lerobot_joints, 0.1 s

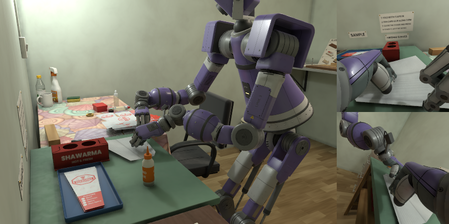R joints 34 31 -7 89 98 -76 -75, 441 -144 37, 5 53 -84, 23 82 53, 0, tips 21 44 80, 17 48 125, 6 43 74, -10 40 67. L joints 39 6 -53 98 -33 -64 95, 510 -71 19, 44 -39 -81, -87 -42 -26, 0, tips 21 -44 81, 17 -48 124, 6 -44 74, -10 -40 66. Torso joints 445. Base. Camera 675 989 458, -27 -92 -27, -96 29 -1
{"right_j1.pos": 33.5, "right_j2.pos": 30.5, "right_j3.pos": -6.9, "right_j4.pos": 88.7, "right_j5.pos": 98.5, "right_j6.pos": -76.4, "right_j7.pos": -74.5, "right_grip.pos": 0, "right_thumb_x.pos": 21.1, "right_thumb_y.pos": 43.9, "right_thumb_z.pos": 80.3, "right_index_x.pos": 17.4, "right_index_y.pos": 47.8, "right_index_z.pos": 124.5, "right_middle_x.pos": 5.9, "right_middle_y.pos": 43.5, "right_middle_z.pos": 74.3, "right_ring_x.pos": -10.0, "right_ring_y.pos": 40.0, "right_ring_z.pos": 66.5, "left_j1.pos": 39.2, "left_j2.pos": 6.2, "left_j3.pos": -52.9, "left_j4.pos": 97.6, "left_j5.pos": -33.3, "left_j6.pos": -63.8, "left_j7.pos": 95.0, "left_grip.pos": 0, "left_thumb_x.pos": 20.8, "left_thumb_y.pos": -44.5, "left_thumb_z.pos": 80.8, "left_index_x.pos": 17.2, "left_index_y.pos": -47.9, "left_index_z.pos": 124.5, "left_middle_x.pos": 6.3, "left_middle_y.pos": -43.7, "left_middle_z.pos": 74.2, "left_ring_x.pos": -10.1, "left_ring_y.pos": -40.1, "left_ring_z.pos": 65.7, "t1.pos": 445.5, "forward.pos": 0.0, "left.pos": 0.0, "turn_left.pos": 0.0}

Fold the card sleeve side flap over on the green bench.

{"right_j1.pos": 36.7, "right_j2.pos": 30.1, "right_j3.pos": -9.9, "right_j4.pos": 85.8, "right_j5.pos": 97.9, "right_j6.pos": -80.1, "right_j7.pos": -80.3, "right_grip.pos": 0, "right_thumb_x.pos": 21.1, "right_thumb_y.pos": 43.9, "right_thumb_z.pos": 80.1, "right_index_x.pos": 17.3, "right_index_y.pos": 47.6, "right_index_z.pos": 124.2, "right_middle_x.pos": 6.0, "right_middle_y.pos": 43.5, "right_middle_z.pos": 74.6, "right_ring_x.pos": -9.8, "right_ring_y.pos": 39.7, "right_ring_z.pos": 66.1, "left_j1.pos": 38.9, "left_j2.pos": 6.0, "left_j3.pos": -52.9, "left_j4.pos": 95.4, "left_j5.pos": -34.1, "left_j6.pos": -61.9, "left_j7.pos": 96.3, "left_grip.pos": 0, "left_thumb_x.pos": 20.8, "left_thumb_y.pos": -44.3, "left_thumb_z.pos": 80.9, "left_index_x.pos": 17.4, "left_index_y.pos": -47.3, "left_index_z.pos": 124.3, "left_middle_x.pos": 6.3, "left_middle_y.pos": -43.7, "left_middle_z.pos": 74.7, "left_ring_x.pos": -10.1, "left_ring_y.pos": -40.1, "left_ring_z.pos": 65.6, "t1.pos": 445.5, "forward.pos": -0.1, "left.pos": 0.0, "turn_left.pos": 0.0}
